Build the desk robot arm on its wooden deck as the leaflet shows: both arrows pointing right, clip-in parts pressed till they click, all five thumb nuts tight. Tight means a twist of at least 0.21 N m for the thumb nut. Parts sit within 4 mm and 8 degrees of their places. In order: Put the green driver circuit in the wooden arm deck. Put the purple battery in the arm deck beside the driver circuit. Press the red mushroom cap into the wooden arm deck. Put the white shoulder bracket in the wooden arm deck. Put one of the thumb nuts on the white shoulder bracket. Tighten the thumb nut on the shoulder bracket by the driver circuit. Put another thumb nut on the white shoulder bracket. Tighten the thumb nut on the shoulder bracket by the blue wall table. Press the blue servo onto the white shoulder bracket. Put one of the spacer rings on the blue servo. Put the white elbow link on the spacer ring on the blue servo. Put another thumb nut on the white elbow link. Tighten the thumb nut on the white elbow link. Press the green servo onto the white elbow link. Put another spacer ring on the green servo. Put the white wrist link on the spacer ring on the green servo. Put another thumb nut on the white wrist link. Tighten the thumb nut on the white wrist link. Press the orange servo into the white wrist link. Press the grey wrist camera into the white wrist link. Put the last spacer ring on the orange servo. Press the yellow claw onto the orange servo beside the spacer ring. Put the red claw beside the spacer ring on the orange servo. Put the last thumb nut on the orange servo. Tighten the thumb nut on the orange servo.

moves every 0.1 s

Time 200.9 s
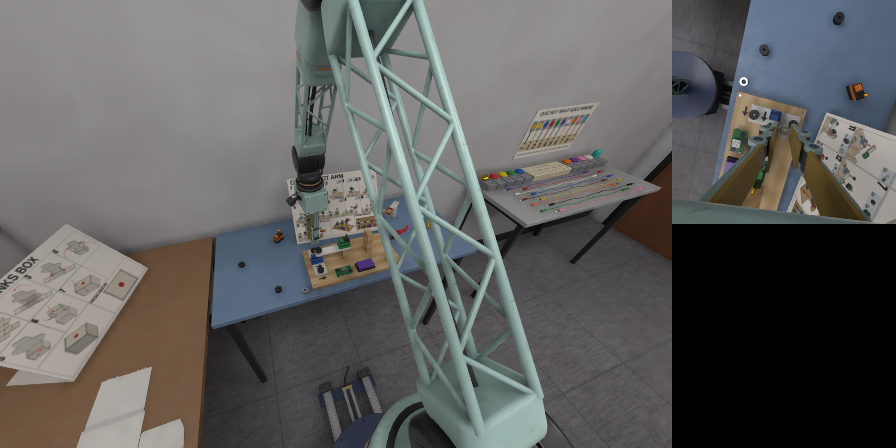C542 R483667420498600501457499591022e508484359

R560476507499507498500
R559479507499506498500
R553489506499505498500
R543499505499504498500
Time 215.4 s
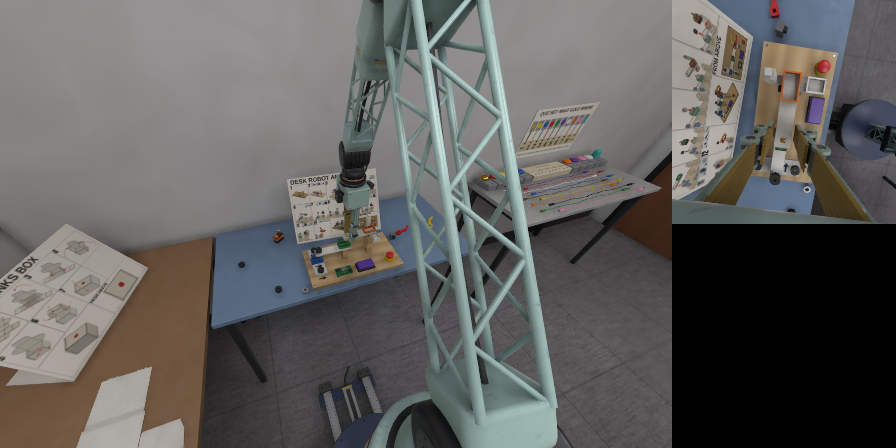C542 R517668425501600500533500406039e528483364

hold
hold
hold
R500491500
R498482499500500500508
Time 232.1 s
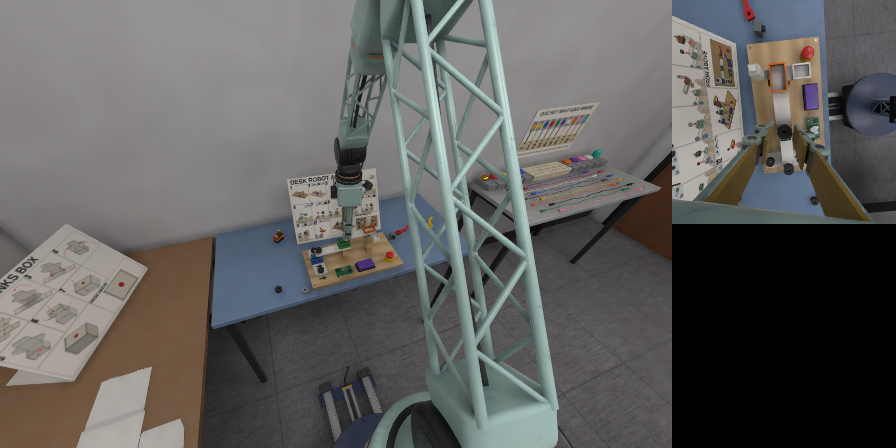C542 R513664424500600500516500401037e527481361

R501500500500460500500
R500500500500460500500
R500500500500461500500
R500500500500461500500
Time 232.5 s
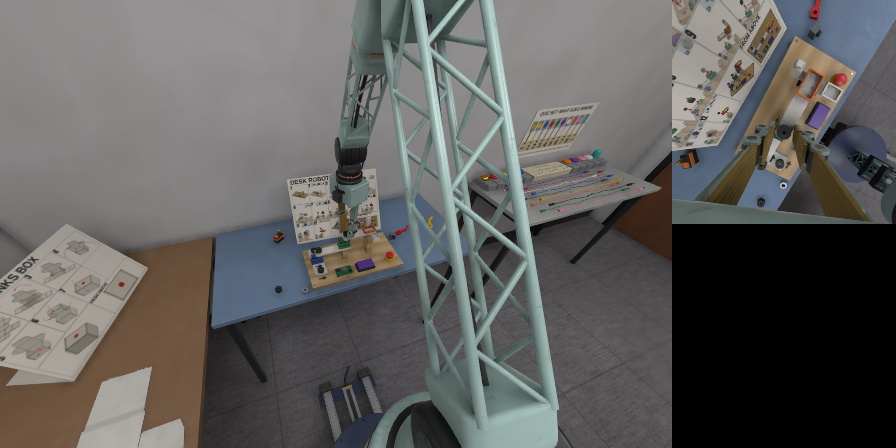C542 R513664424500600500569500427037e527481361

R500500500500460500500
R500500500500460500500
R500500500500460500500
R500500500500462500463
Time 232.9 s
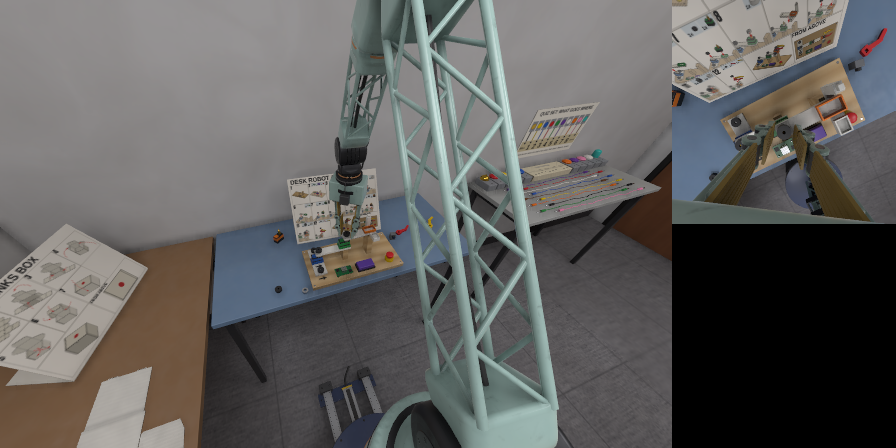C542 R513665424500600500598500479037e527481361

R500500500500476500500
hold
hold
hold
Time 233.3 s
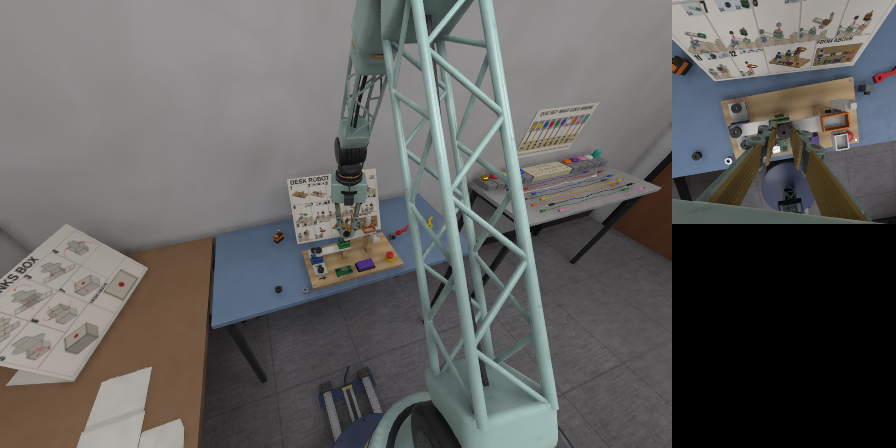C542 R513665424500600500600500500026e527481361

hold
hold
hold
R500500500500517500500
R500500500500533500500
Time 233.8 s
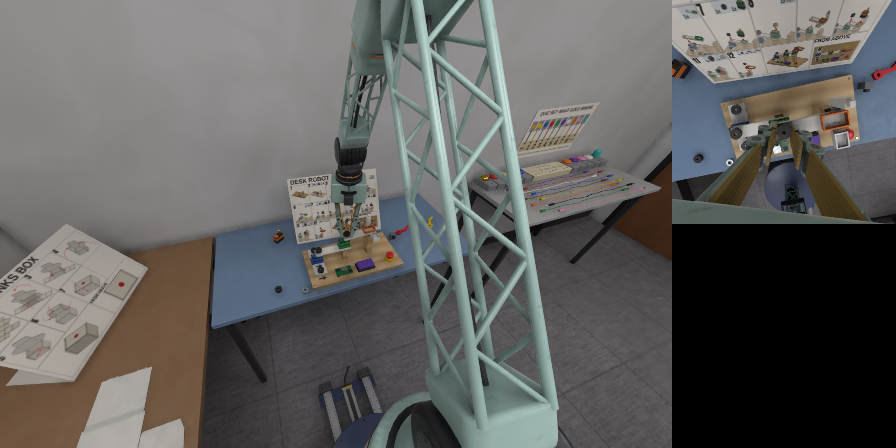C542 R513665424500600500600500491026e527481361

R500500500500540500500
R500500500500540500500
R500500500500540500500
R500500500500540500500
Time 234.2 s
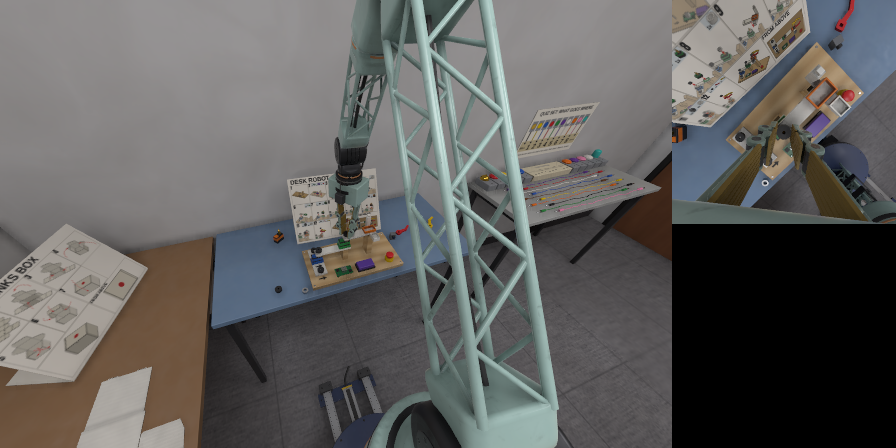C542 R513665424500600500577500436026e527481361

R500500500500540500500
R500500500500540500500
R500500500500541500500
R500500500500540500500
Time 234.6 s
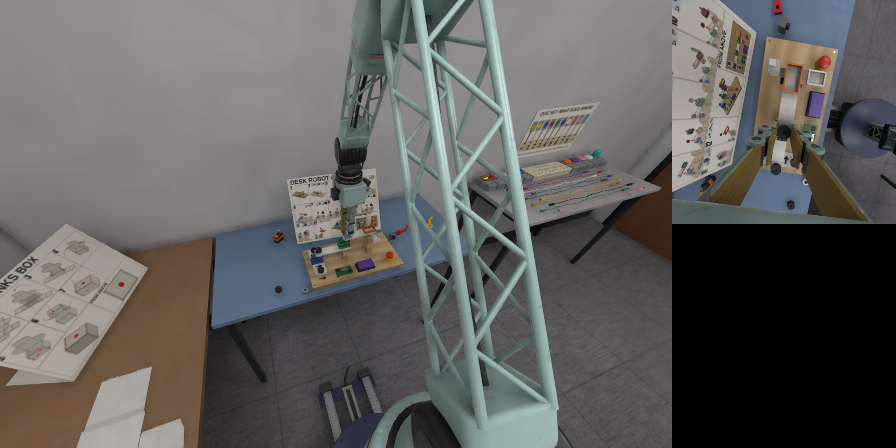C542 R513665424500600500527500404026e527481361

R500500501500540500500
R500500501500540500500
R500500500500540500500
R500500500501540500500
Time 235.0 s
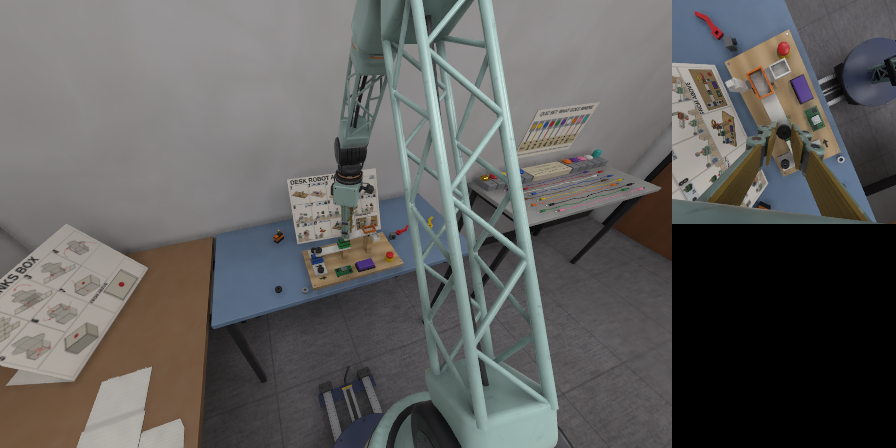C542 R513665424500600500468500405026e527481361

R500500501500540500500
R500500501500541500500
R500500501500541500500
R500500500501540500500
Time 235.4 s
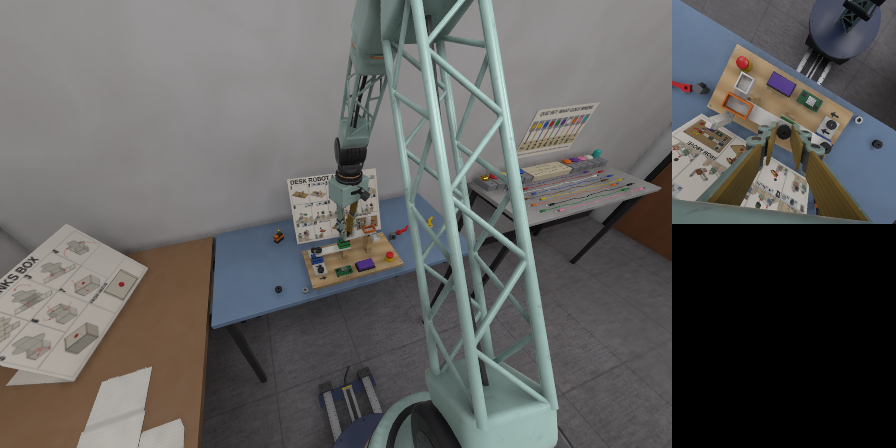C542 R513665424500600500419500441026e527481361

R500500501500540500500
R500500501500540500500
R500500501500540500500
R500500501501540500500
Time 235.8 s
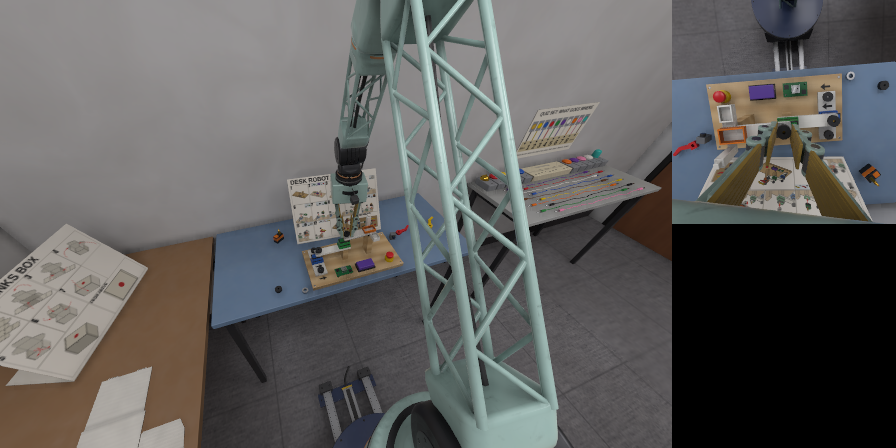C542 R513665424500600500400500497026e527481361

R500500501501540500500
R500500501500540500500
R500500501500540500500
R500500501501540500500
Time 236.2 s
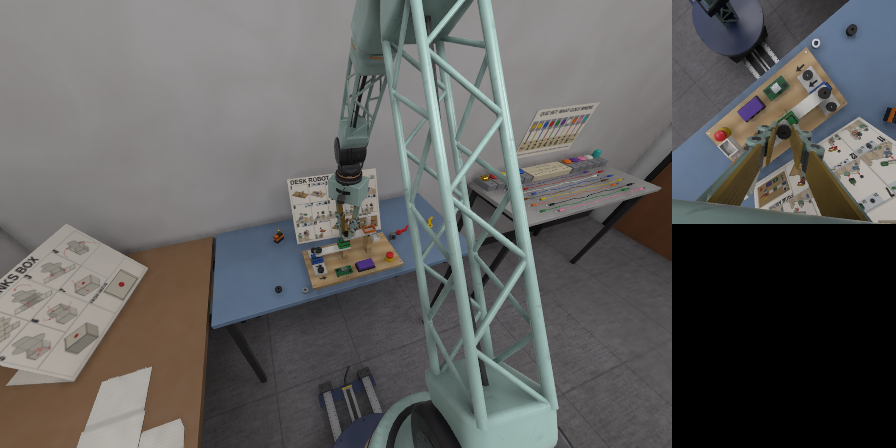C542 R513665424500600500416500554026e527481361

R500500501501540500500
R500500501500540500500
R500500501500540500500
R501500500501540500500
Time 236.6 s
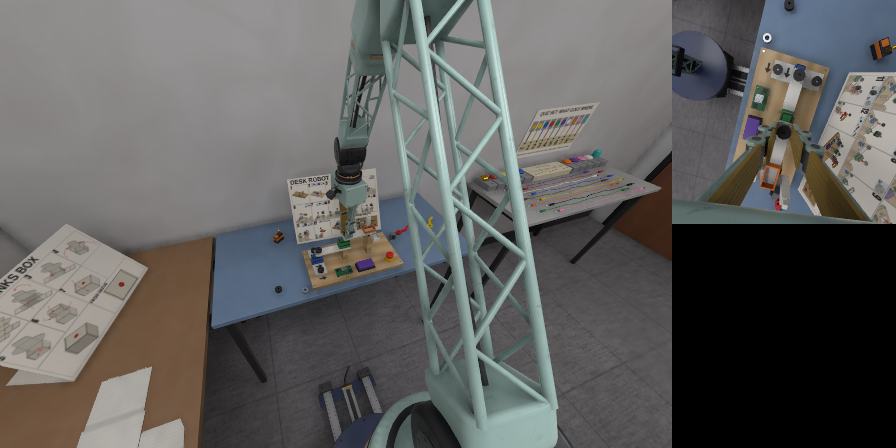C542 R513665424500600500461500592026e527481361

R501500500501540500500
R500500501500540500500
R500500501500540500500
R501500500501540500500
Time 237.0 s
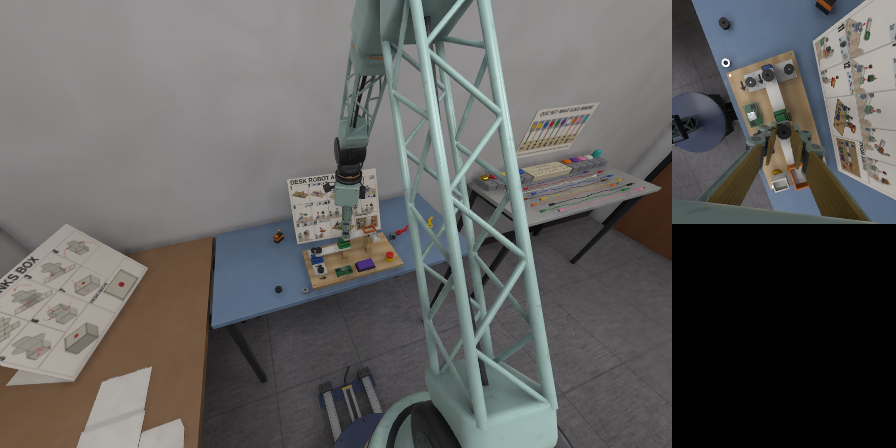C542 R513665424500600500520500598026e527481361

R501500500501540500500
R500500500500540500500
R500500501500541500500
R500500500501541500500
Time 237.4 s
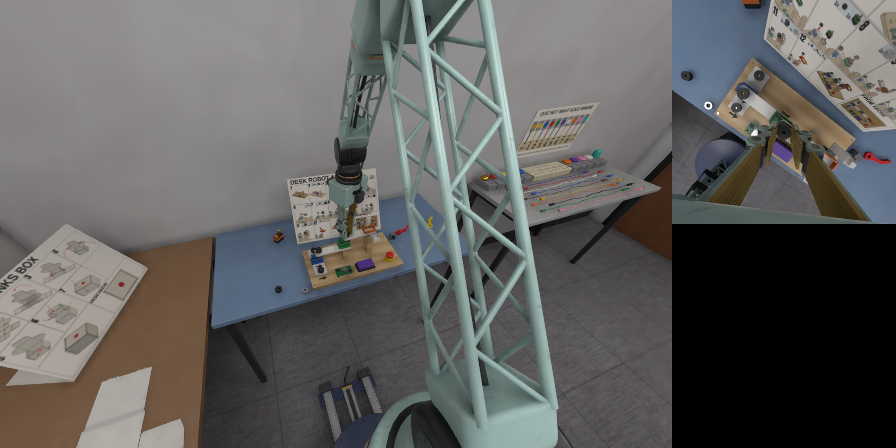C542 R513665424500600500572500569026e527481361

R501500500500537500510
R500500500500523500500
hold
hold
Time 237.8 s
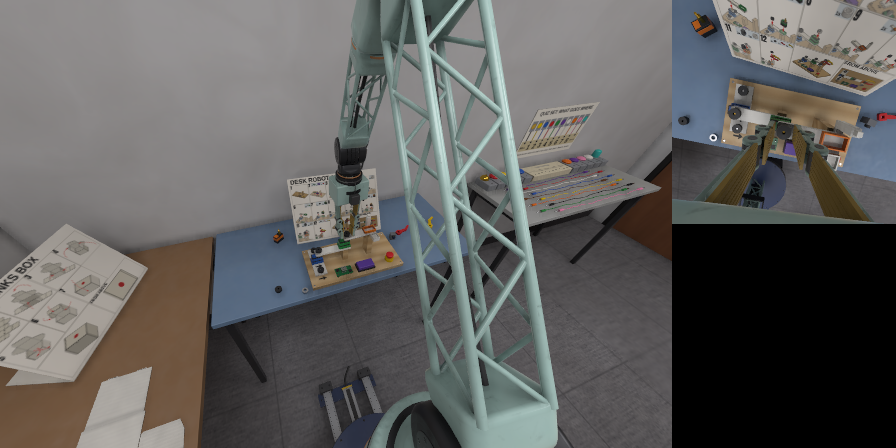C542 R513665424500600500592500539036e527481361

hold
R500500500500500500500
hold
hold
R500500500500483500500
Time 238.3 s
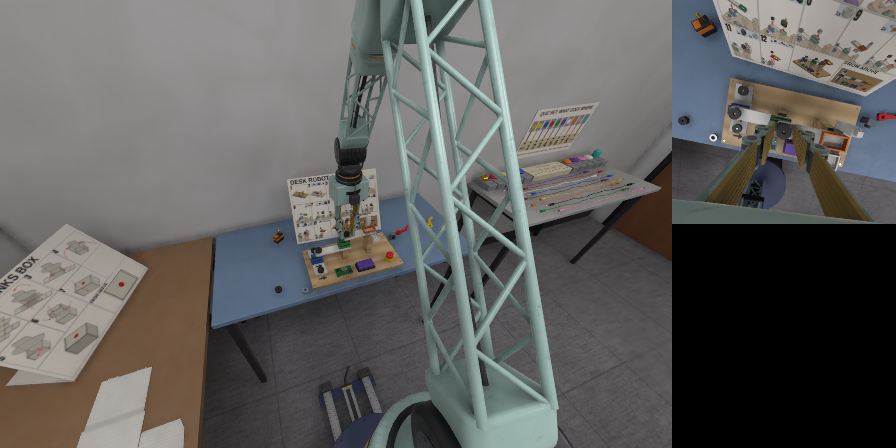C542 R513665424500600500592500539036e527481361

R500500500500466500500
R500500500500460500500
R500500500500460500500
R500500500500460500500
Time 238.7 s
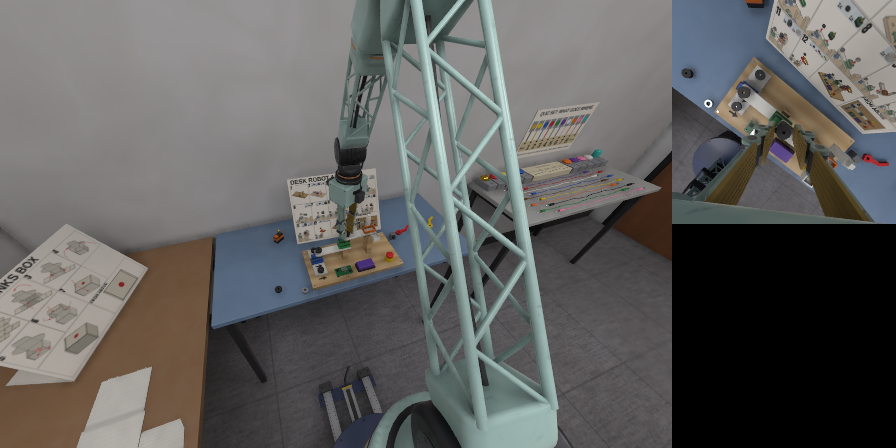C542 R513665424500600500559500581036e527481361

R500500500500459500500
R500500500500459500500
R500500500500460500500
R500500500500460500500
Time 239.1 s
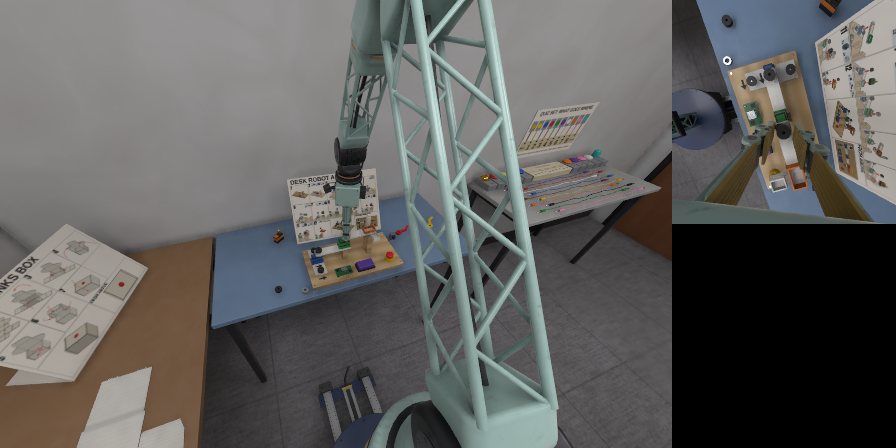C542 R513665424500600500502500600036e527481361

R500500500500460500500
R500500500500460500500
R500500500500460500500
R500500500500460500500
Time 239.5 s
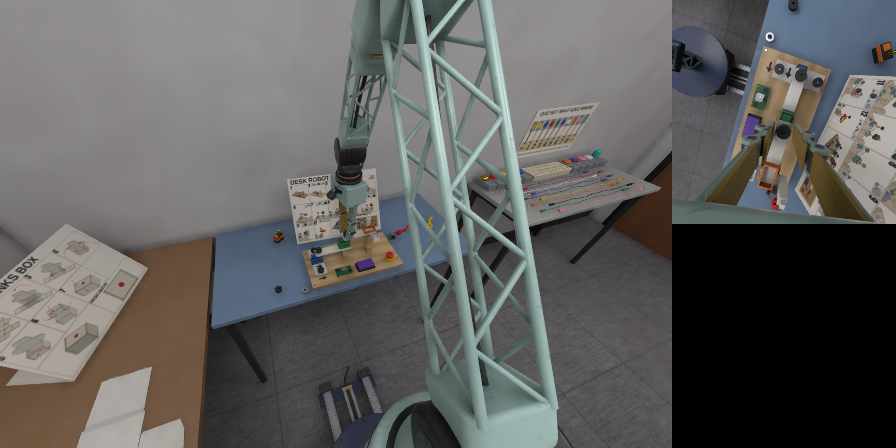C542 R513665424500600500445500583036e527481361

R501500500500460500500
R501500500500460500500
R500500500500460500500
R499500500500460500500
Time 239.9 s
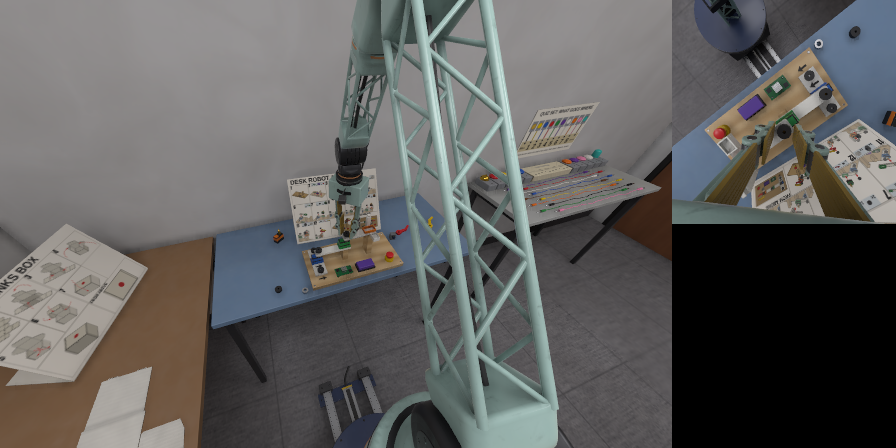C542 R513665424500600500407500537036e527481361

R500500500500460500500
R500500500500460500500
R500500500500460500500
R500500500500460499500
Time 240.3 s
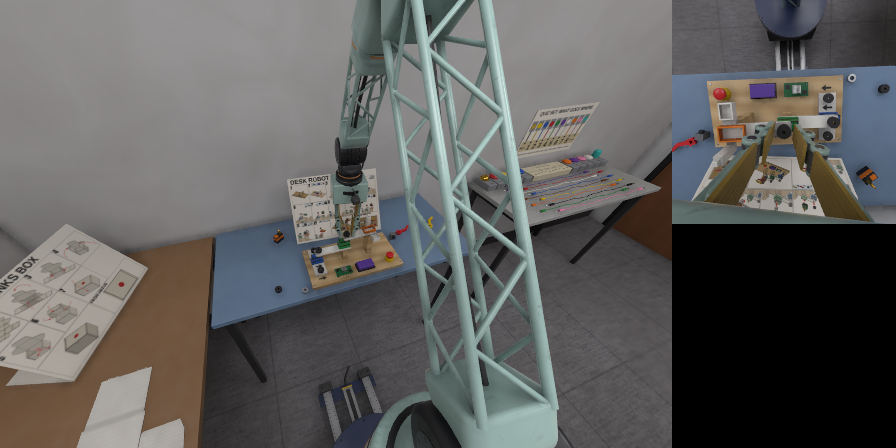C542 R513665424500600500402500478036e527481361

R500500500500460499500
R500500500500460500500
R500500500500460500500
R500500500500460500500
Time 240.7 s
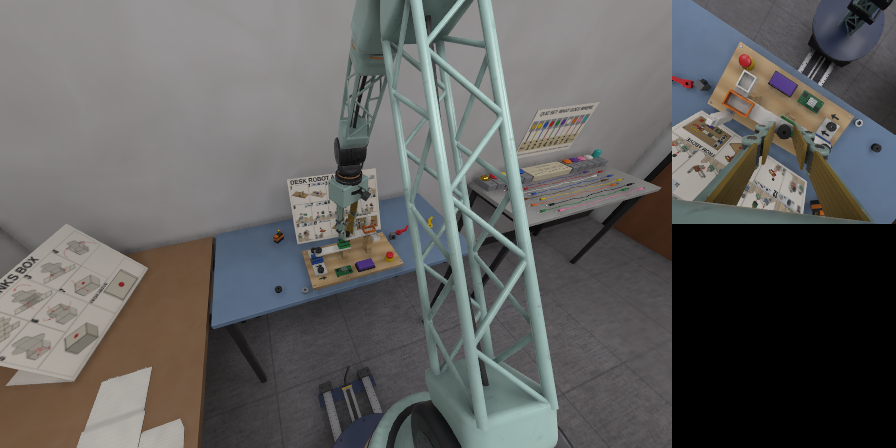C542 R513665424500600500432500427036e526481361

R500500500500460500500
R501500501500460500500
R500500500500461500500
R500500500500460500500
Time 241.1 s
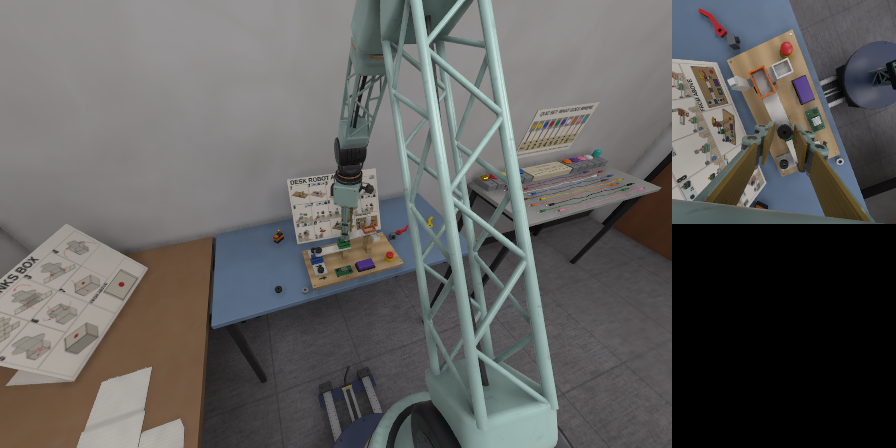C542 R513665424500600500485500401036e527481361

R500500500500460500500
R500500500500460500500
R500500500500460500500
R500499500500460500500
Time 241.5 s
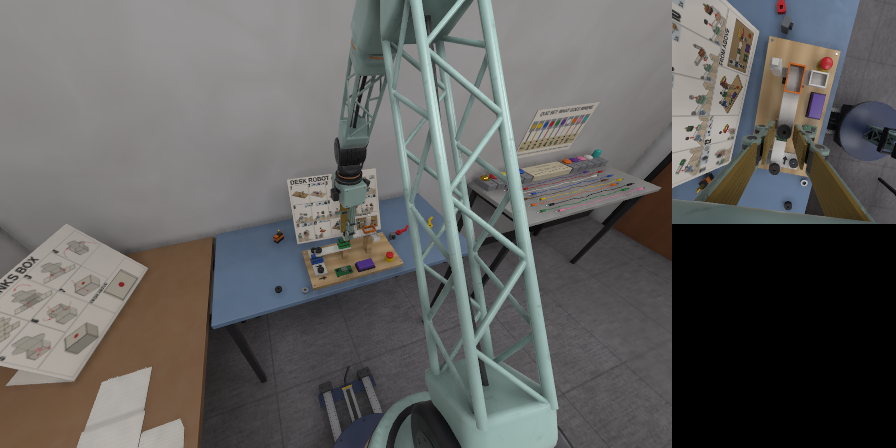C542 R513665424500600500544500410036e527481361

R500500500500460500500
R500500500500460500500
R500500500500460500500
R500500500500460500500
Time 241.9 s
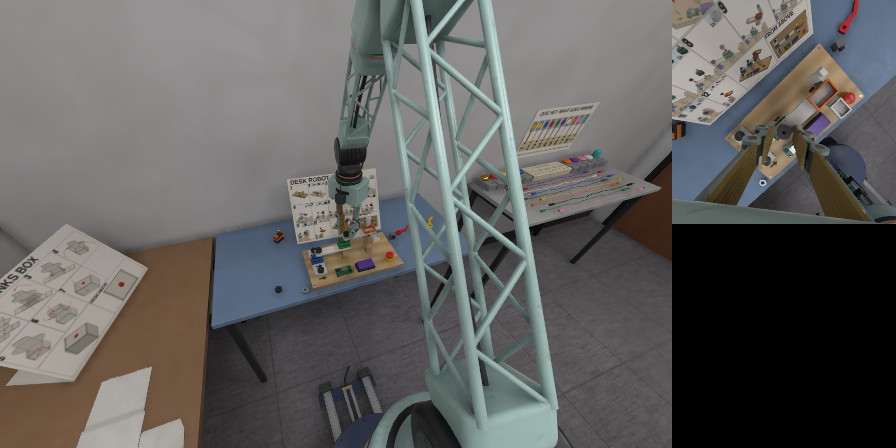C542 R513665424500600500587500451036e527481361

R500500500500460500500
R500500500500463500463
R500500500500477500500
R500500500500492500500
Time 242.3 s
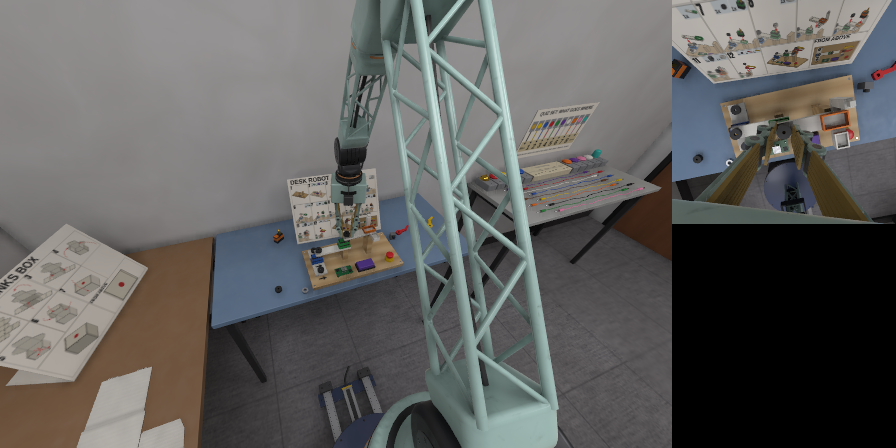C542 R513665424500600500600500499027e527481361

hold
hold
hold
hold
hold
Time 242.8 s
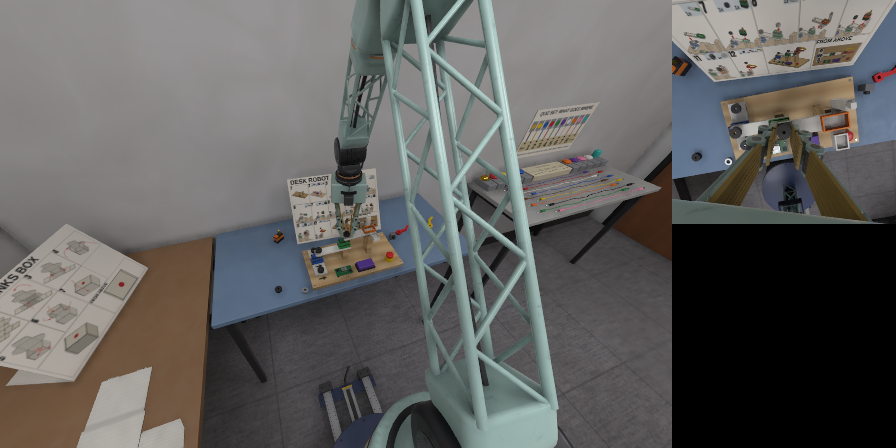C542 R513665424500600500600500500026e527481361

R500500500500517500500
R500500500500533500500
R500500500500540500500
R500500500500541500500
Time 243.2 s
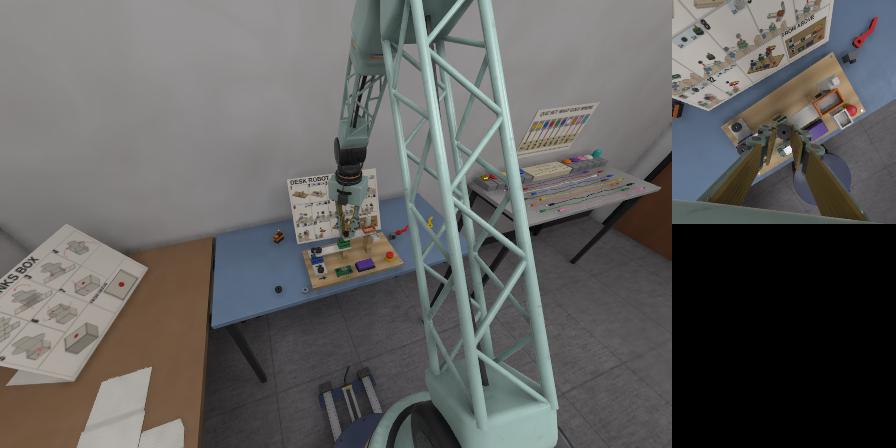C542 R513665424500600500589500455026e527481361

R500500500500542500500
R500500500500541500500
R500500500500540500500
R500500500500540500500
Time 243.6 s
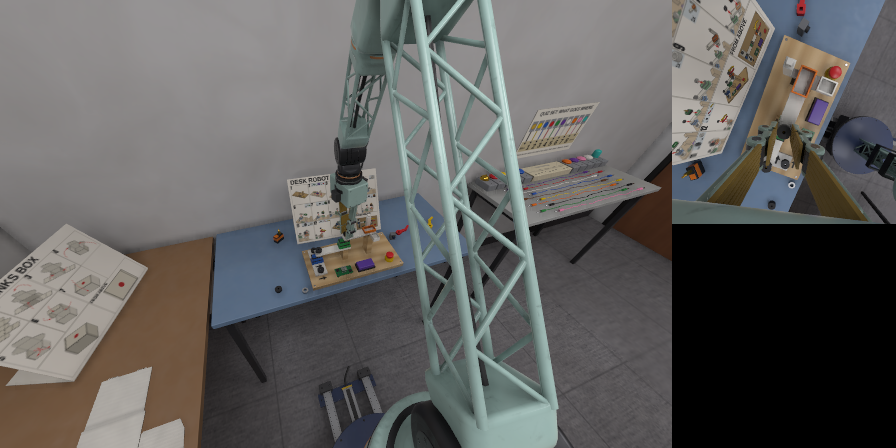C542 R513665424500600500547500412026e527481361

R500500500500540500500
R500500500501540500500
R500500500501541500500
R500500501500541500500
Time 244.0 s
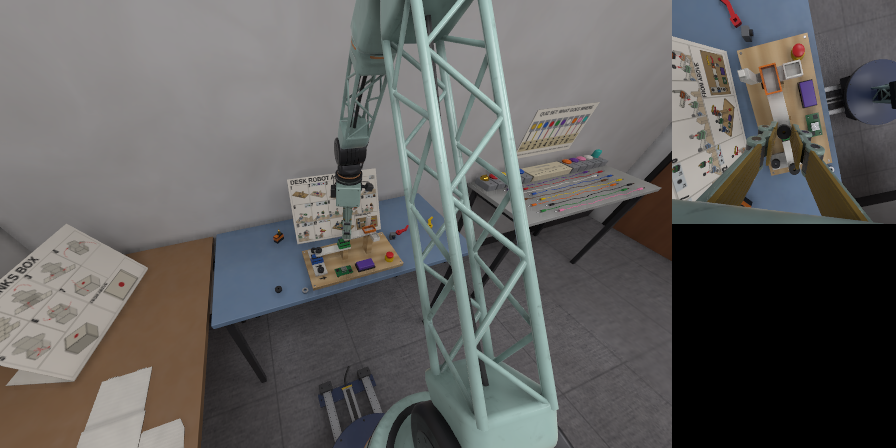C542 R513665424500600500488500401026e527481361

R500500501500541500500
R500500500501541500500
R500500500501541500500
R500500501500540500500
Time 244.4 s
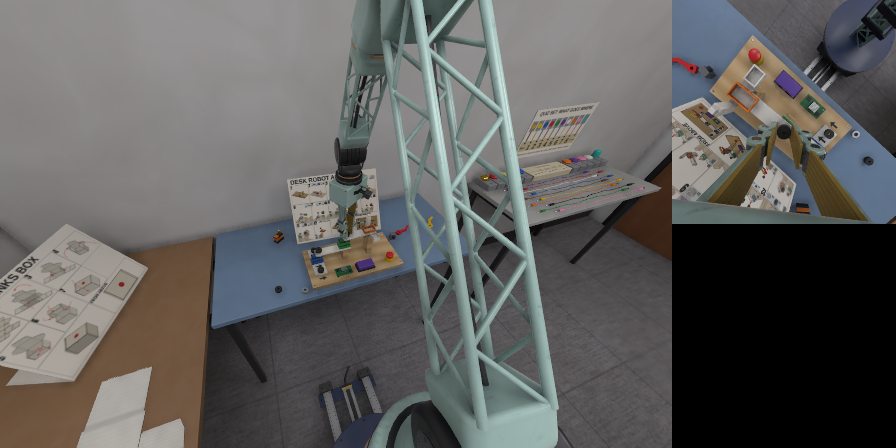C542 R513665424500600500433500426026e527481361

R500500501500540500500
R500500501501540500500
R500500501501541500500
R500500501500542500500
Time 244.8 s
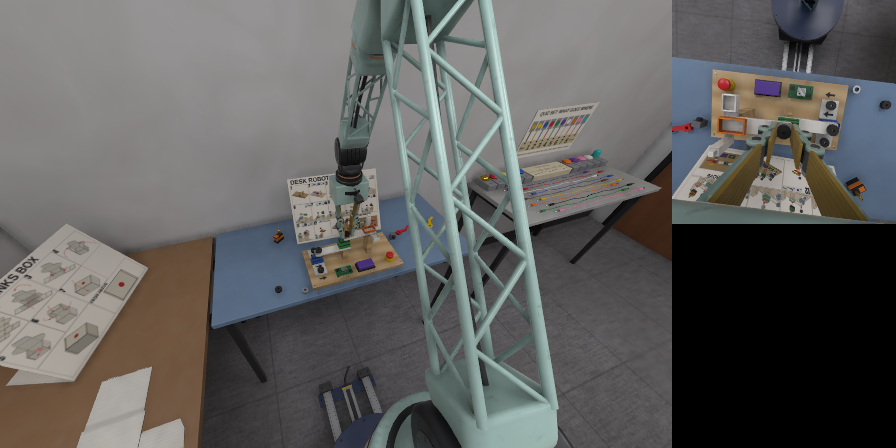C542 R513665424500600500402500478026e527481361

R500500501500541500500
R500500501501540500500
R500500501501540500500
R500500501500540500500
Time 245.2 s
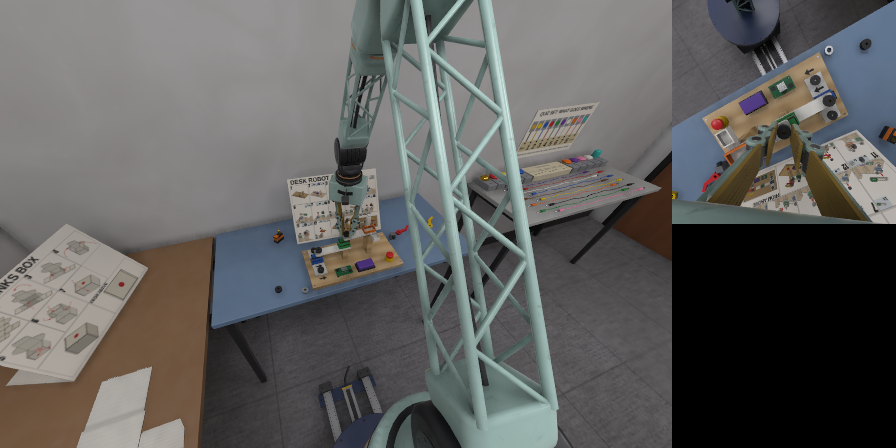C542 R513665424500600500407500538026e527481361

R500500501500540500500
R500500501500541500500
R500500501500541500500
R500500501500541500500
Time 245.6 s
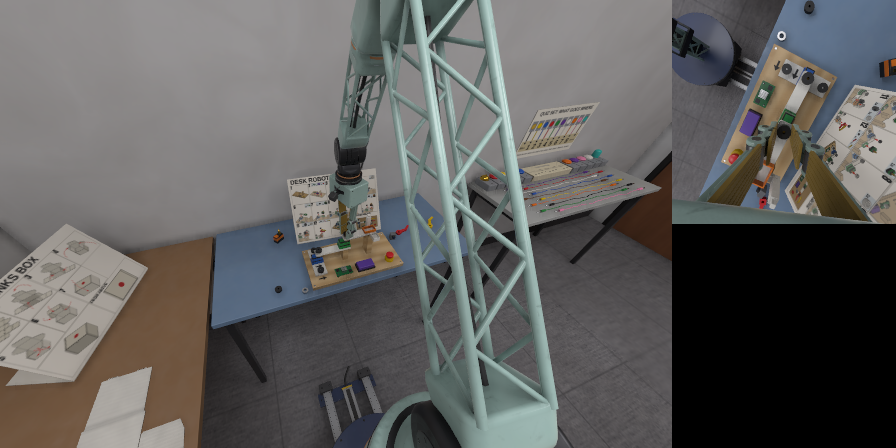C542 R513665424500600500446500584026e527481361

R500500500501541500500
R501500500500541500500
R501500501500540500500
R500500501500540500500
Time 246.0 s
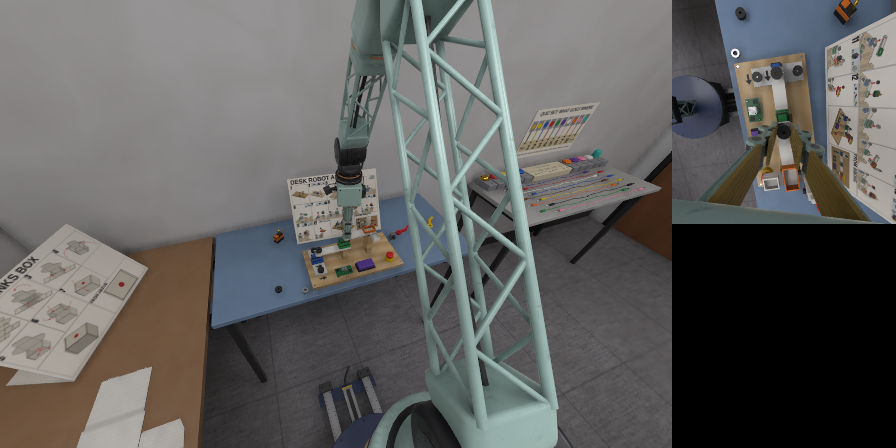C542 R513665424500600500504500600026e527481361

R500500500501540500500
R501500500500540500500
R501500500500541500500
R500500501500542500500
